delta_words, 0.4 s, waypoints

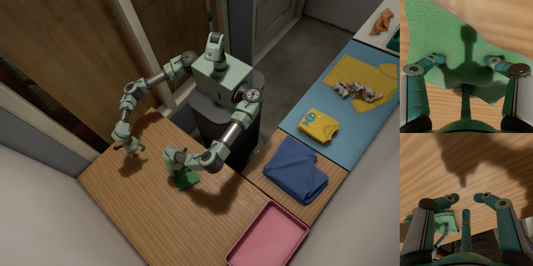R -592 1298 577, 0 100 0, 23 0 97, 33, tips 0 -24 147, 21 12 147, -21 12 147. L -348 1399 490, -1 100 1, 99 1 -12, 80, tips 0 46 146, 44 -28 146, -39 -25 146. Base. Camera 2204, -14 88 45, 99 16 0

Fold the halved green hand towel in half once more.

R left 1 near 1 tipaway 0 open 1t500499500i500500500m500500500 L right 31 down 6 near 12 cw 16 tipright 1 close 5t500500500i498504501m502503501 B500500500
